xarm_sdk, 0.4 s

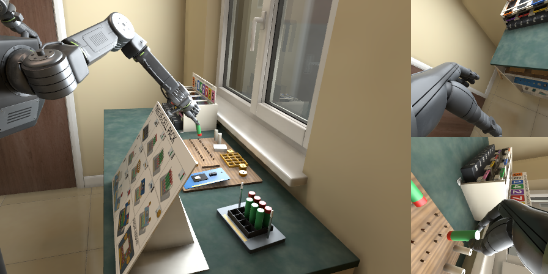R 624 -409 100, 29 -54 -79, 88 47 0, 6, tips 12 25 105, 13 52 105, 5 37 59, -8 34 53, -18 33 48. L 447 229 347, 0 0 -100, -100 0 0, 81, tips 13 10 103, 18 -89 104, 3 -90 105, -11 -90 102, -24 -88 86. Base. Camera -478 -746 500, 90 24 -38, 28 -96 6
right.set_servo_cartesian([624.3, -409.2, 99.9, 180.0, 37.8, 118.3])
right.set_gripper_position(68)
right.move_thumb(12.3, 25.4, 104.6)
right.move_index(13.0, 52.2, 105.1)
right.move_middle(4.9, 36.8, 59.3)
right.move_ring(-8.0, 34.1, 52.6)
right.move_little(-17.7, 33.3, 47.7)
left.set_servo_cartesian([446.9, 228.9, 347.4, 179.8, 0.0, -90.0])
left.set_gripper_position(850)
left.move_thumb(12.6, 10.3, 103.3)
left.move_index(17.8, -89.1, 104.2)
left.move_middle(3.4, -89.6, 105.2)
left.move_ring(-10.6, -90.1, 102.1)
left.move_little(-23.7, -87.9, 85.7)
base.move(0.0, 0.0, 0.0)

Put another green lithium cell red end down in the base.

right.set_servo_cartesian([549.7, -456.1, 144.2, 179.7, 35.0, 110.7])
right.set_gripper_position(0)
right.move_thumb(12.4, 32.3, 102.9)
right.move_index(13.8, 45.6, 103.5)
right.move_middle(4.9, 36.8, 56.0)
right.move_ring(-8.0, 34.5, 49.8)
right.move_little(-17.7, 33.3, 45.7)
left.set_servo_cartesian([446.3, 229.0, 347.7, 179.9, 0.0, -90.0])
base.move(0.1, 0.0, 0.0)
